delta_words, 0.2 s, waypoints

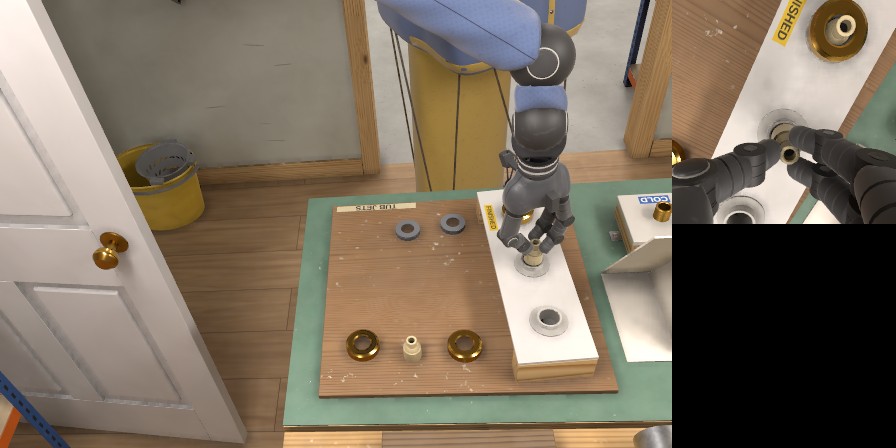R 233 865 766, 6 100 4, 92 -7 40, 5, tips 0 -14 177, 15 13 178, -15 14 179. Base. Camera 1880, -9 71 70, 99 13 0

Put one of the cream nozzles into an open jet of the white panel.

R down 11 close 5t500505498i500495498m500494498 B500500500
